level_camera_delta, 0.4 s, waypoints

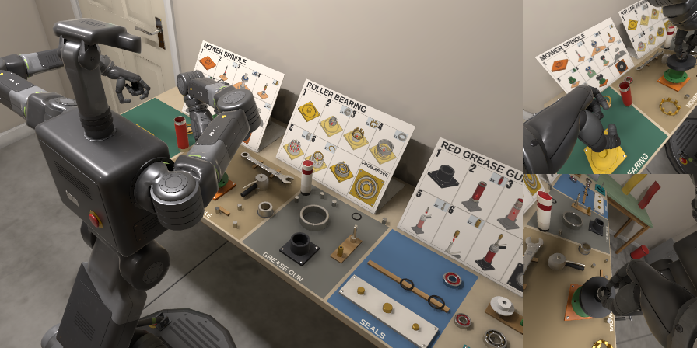R -160 901 1160, 0 100 0, 41 0 -91, 7, tips 15 32 124, 16 63 126, 7 45 63, -10 42 56, -22 41 51. L -438 853 1376, 17 94 -30, -88 0 -48, 18, tips 17 -24 106, 17 -70 107, 6 -43 74, -10 -41 66, -21 -39 60. Base. Camera 1054, 0 65 76, 100 0 0

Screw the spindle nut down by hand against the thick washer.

R499500500500473500506t500495500i500505500m500500500r501500500l501499501 L500500500500500500499t500499500i500500500m500500499r500500499l500501500 B500500500
